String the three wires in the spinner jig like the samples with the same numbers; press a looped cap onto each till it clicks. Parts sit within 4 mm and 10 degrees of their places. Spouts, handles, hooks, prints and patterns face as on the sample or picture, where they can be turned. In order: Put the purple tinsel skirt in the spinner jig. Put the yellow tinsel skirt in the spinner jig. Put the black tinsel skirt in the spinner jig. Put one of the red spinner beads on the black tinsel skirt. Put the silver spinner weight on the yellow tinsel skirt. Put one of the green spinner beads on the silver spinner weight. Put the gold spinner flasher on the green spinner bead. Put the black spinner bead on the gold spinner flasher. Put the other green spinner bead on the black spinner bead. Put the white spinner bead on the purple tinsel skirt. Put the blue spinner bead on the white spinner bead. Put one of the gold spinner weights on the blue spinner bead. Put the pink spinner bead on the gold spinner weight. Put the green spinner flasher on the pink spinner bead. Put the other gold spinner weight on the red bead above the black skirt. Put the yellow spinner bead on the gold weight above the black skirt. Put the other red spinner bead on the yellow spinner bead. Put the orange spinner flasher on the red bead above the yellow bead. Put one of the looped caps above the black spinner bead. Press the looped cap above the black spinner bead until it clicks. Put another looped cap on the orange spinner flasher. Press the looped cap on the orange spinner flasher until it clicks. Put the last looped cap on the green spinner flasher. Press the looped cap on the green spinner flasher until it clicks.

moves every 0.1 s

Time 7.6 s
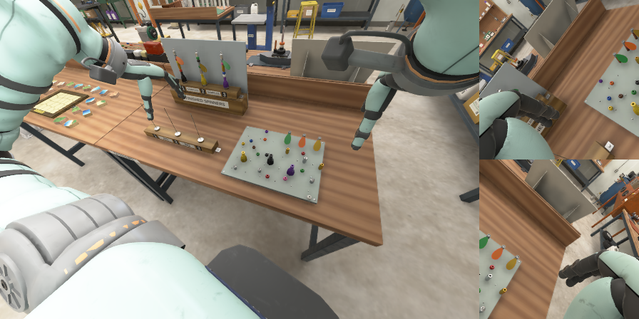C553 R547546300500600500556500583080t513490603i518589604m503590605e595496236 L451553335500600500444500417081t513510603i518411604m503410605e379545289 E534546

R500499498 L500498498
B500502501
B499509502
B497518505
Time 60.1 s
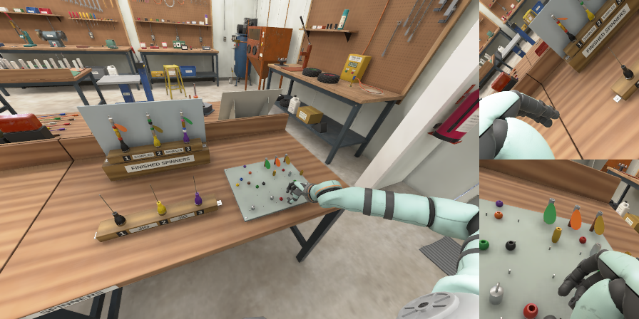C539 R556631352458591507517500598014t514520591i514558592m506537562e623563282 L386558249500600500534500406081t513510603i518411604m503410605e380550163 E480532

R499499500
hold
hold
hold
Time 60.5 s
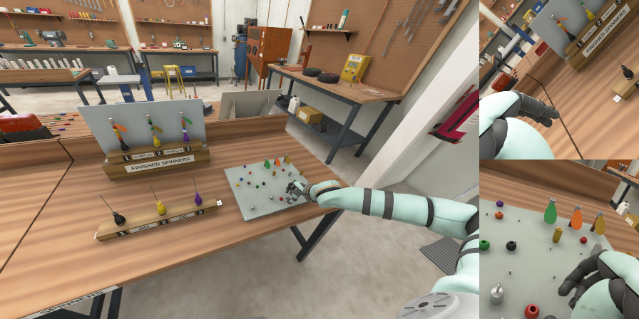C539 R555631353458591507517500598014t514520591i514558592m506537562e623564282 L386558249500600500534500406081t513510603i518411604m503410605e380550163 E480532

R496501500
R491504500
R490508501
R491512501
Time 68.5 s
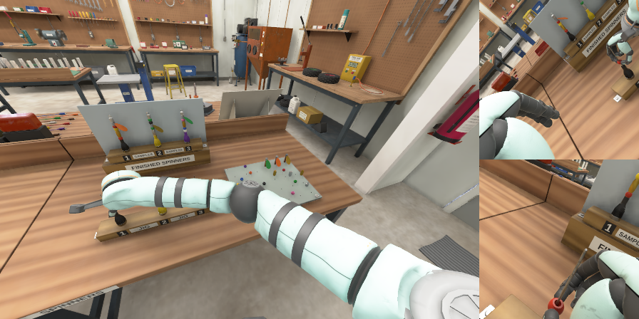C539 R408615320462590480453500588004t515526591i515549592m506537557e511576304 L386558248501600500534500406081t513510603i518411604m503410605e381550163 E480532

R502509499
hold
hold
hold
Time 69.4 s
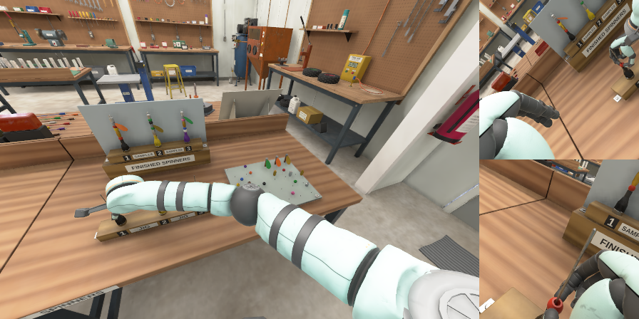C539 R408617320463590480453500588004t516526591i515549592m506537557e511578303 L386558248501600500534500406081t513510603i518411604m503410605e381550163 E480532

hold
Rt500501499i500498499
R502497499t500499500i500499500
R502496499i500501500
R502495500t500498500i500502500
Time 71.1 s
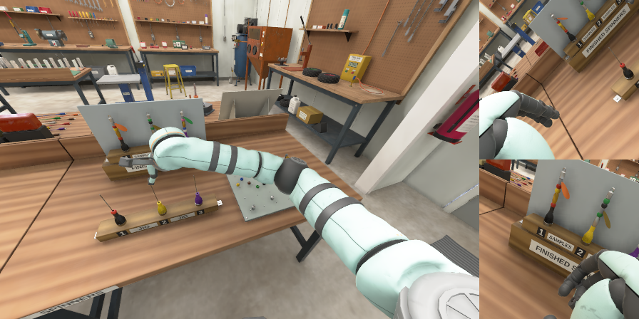C539 R441589334460590485465499593014t514521591i514558591m506537562e539570320 L386558248501600500534500406081t513510603i518411604m503410605e381550163 E480532

R551500520499507499500
R551501520500507499500
R551503519500507500500
R551506519500508500500
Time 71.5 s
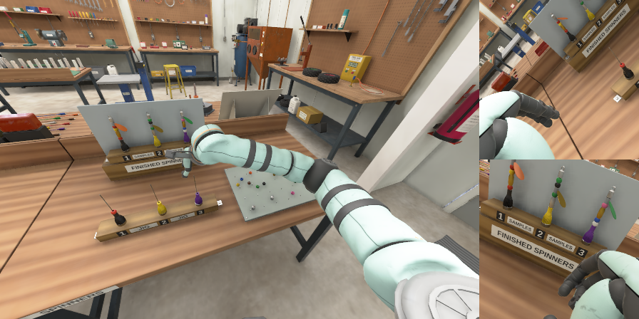C539 R462590343458590489475500597014t514521591i514558591m506537562e559571321 L386558248501600500534500406081t513510603i518411604m503410605e381550163 E480532

R551509519500508499500
R550512519500507499500
R549514519500507500500
R549515518499508500500
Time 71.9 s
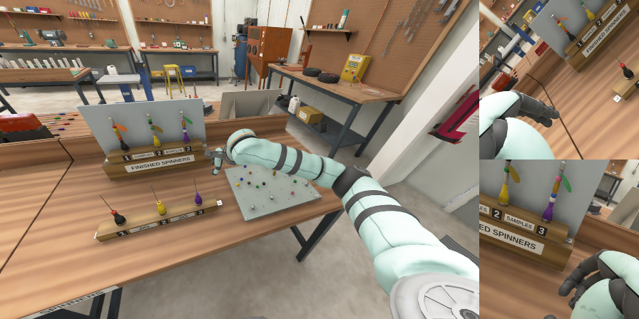C539 R484596352457590494486500599014t514521591i514558591m506537562e578573317 L386558248501600500534500406081t513510603i518411604m503410605e381550163 E480532

R548515518500508499500
R548515518500507499500
R548515518500507500500
R548514518500508500500
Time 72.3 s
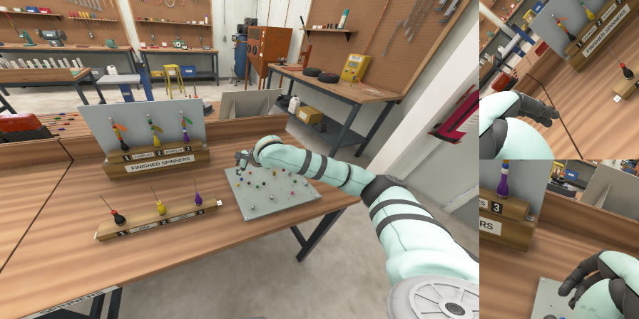C539 R505603361457590499497500600014t514521591i514558591m506537562e594573310 L386558248501600500534500406081t513510603i518411604m503410605e381550163 E480532

R549515518500508499500e528493483
R548515518500507499500
R548514517500507500500
R548514517500508500500
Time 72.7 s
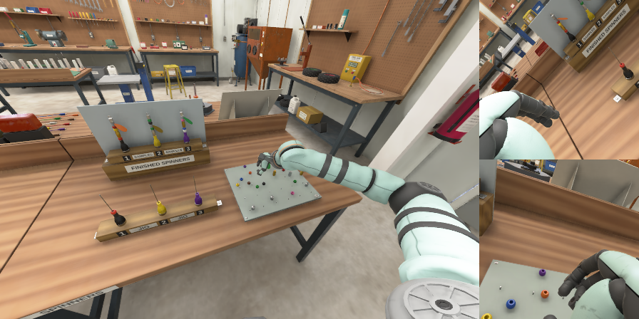C539 R526610369458591503509501600014t514521591i514558591m506537562e605570302 L386558248501600500534500406081t513510603i518411604m503410605e381550163 E480532

R547515518500508500500
R548515518501507500500
R548514518501507499500
R547515518500508499500
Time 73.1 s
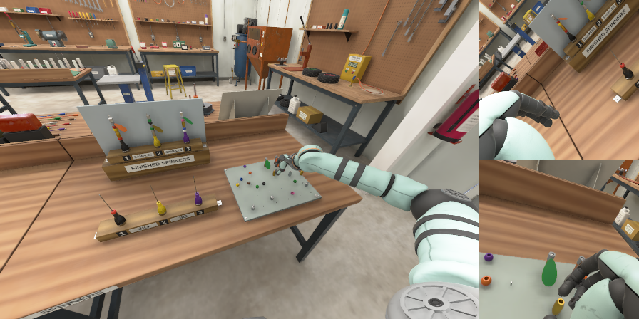C539 R548617378458591508520500598014t514521591i514558591m506537562e612569296 L386558248500600500534500406081t513510603i518411604m503410605e380550163 E480532

R547516517500508500500
R545516516500507500500
R538516514501507500500
R531516511501506499500
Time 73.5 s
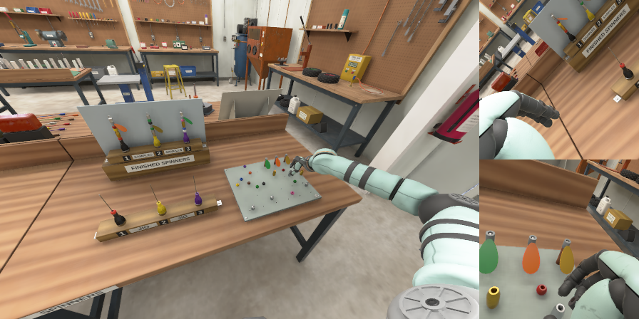C539 R567625385459590513531500595014t514521591i514558591m506537562e614570294 L386558248500600500534500406081t513510603i518411604m503410605e380550163 E480532

R521511508500504499500
R513507504
R506503501
hold
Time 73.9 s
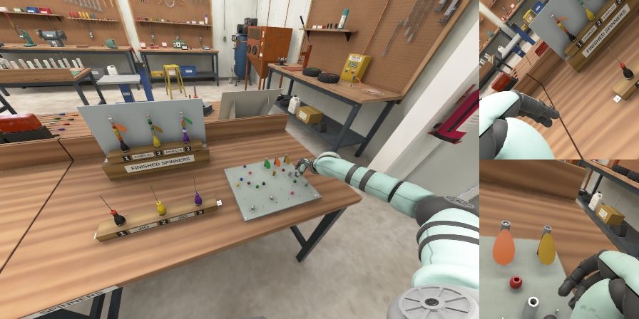C539 R574629388460591514534500594014t514521591i514558591m506537562e613572294 L386558248500600500534500406081t513510603i518411604m503410605e380550163 E480532

hold
R500498499500501500500
hold
R497499500
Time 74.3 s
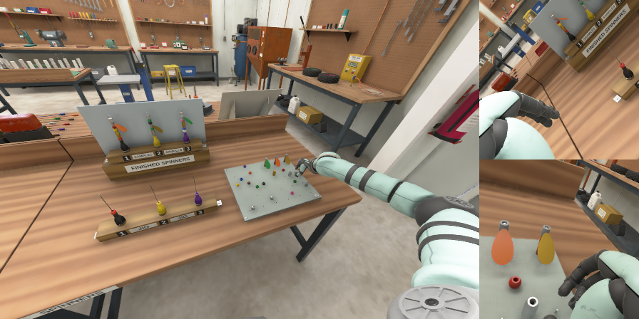C539 R573629388460591514535500594014t514521591i514558591m506537562e613572294 L386558248500600500534500406081t513510603i518411604m503410605e380550163 E480532

R493501502
R490506503
R488511504
R490512503
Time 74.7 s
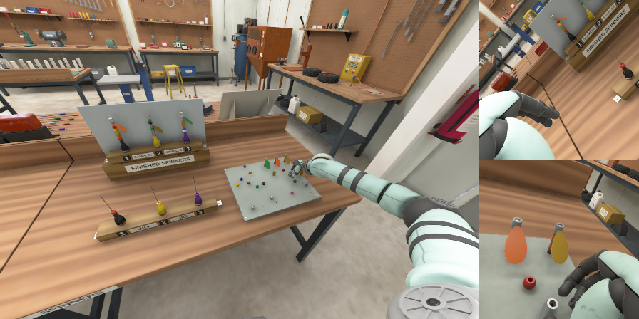C539 R569634390460591514535501594014t514521591i514558591m506537562e610575296 L386558248500600500534500406081t513510603i518411604m503410605e380550163 E480532

R496511501
R500507499
hold
hold
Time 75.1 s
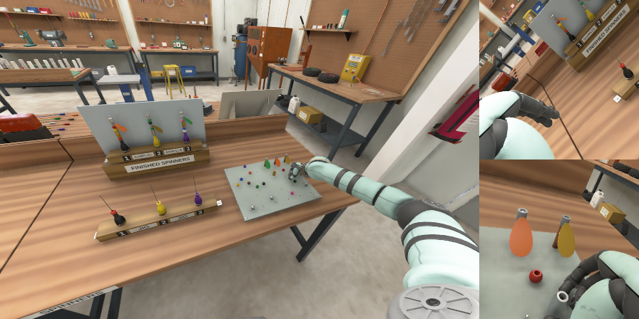C539 R568636390460591514535500594014t514521591i514558591m506537562e608578296 L386558248500600500534500406081t513510603i518411604m503410605e380550163 E480532

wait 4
R499499499
hold
hold
hold
R501498499t501505499i501495500
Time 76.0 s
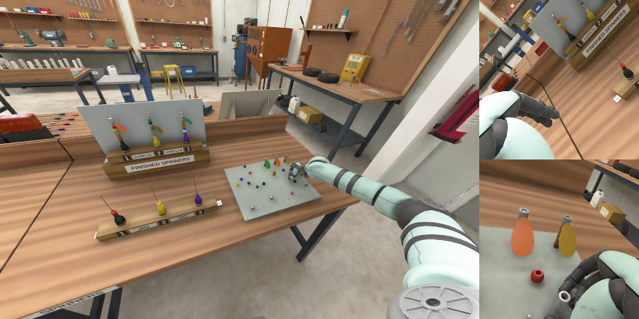C539 R568637390460591514535500594014t514521591i514558591m506537562e608578296 L386558248500600500534500406081t513510603i518411604m503410605e380550163 E480532

hold
R501498499t500504500i500495500
Rt500502500i500495500
Ri500495500
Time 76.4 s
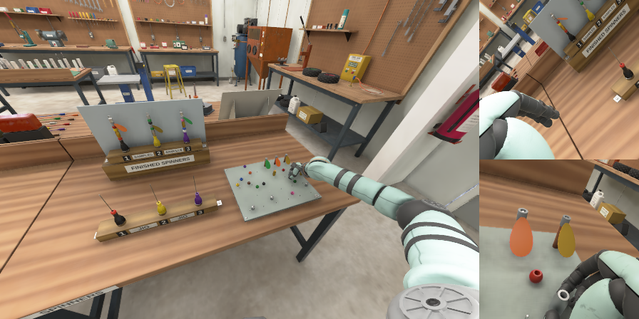C539 R568637390460591514535500594006t515526590i515552591m506537562e608578296 L386558248500600500534500406081t513510603i518411604m503410605e380550163 E480532

Rt500502500i501495500
Rt500498500i500499500
Rt500501499i500499499m500500499
Rt501504498i501497498m500500497
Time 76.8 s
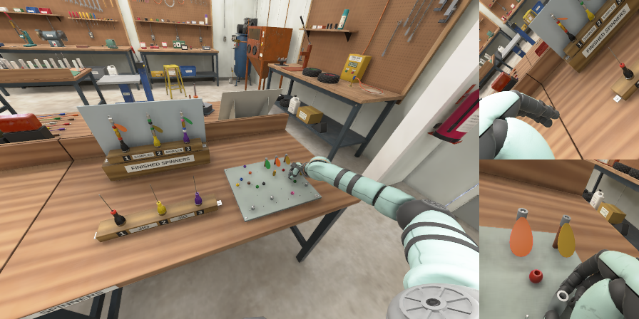C539 R568636390460591514535500594005t514525590i515549592m506537562e608578296 L386558248500600500534500406081t513510603i518411604m503410605e380550163 E480532

Rt501506497i501495497
Rm500500497
Rt500506498i501494497m500500497
Ri501494498
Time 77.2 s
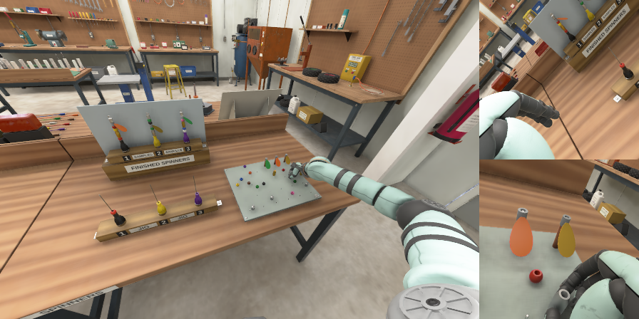C539 R568637390460591514535500594003t515527590i515549591m506537558e608578296 L386558248500600500534500406081t513510603i518411604m503410605e380550163 E480532

Rm500500497
R500497499
R500492499
R500484499i501494497m500500498
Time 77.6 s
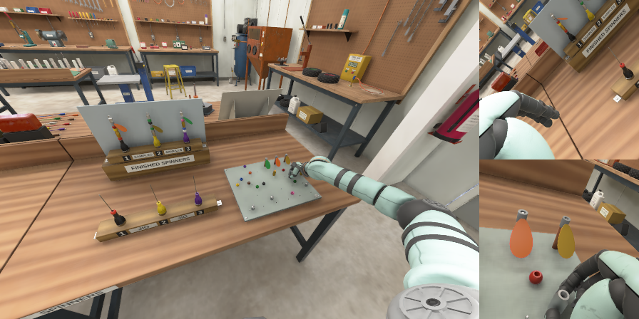C539 R568635390461591514535500594003t515527590i515549592m506537555e609577296 L386558248500600500534500406081t513510603i518411604m503410605e380550163 E480532

R499474499
R496466497500499500500
R483464491500496500500m500501499e506479501
R469467485500494500500
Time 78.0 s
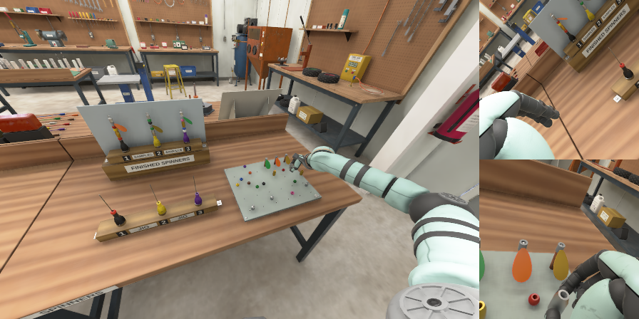C539 R565622388460591514532500595003t515527590i515548592m506537554e611570296 L386558248500600500534500406081t513510603i518411604m503410605e380550163 E480532

R460473481500493500500
R456477480500491500500
R455480479500491500500
R454481479500491500500
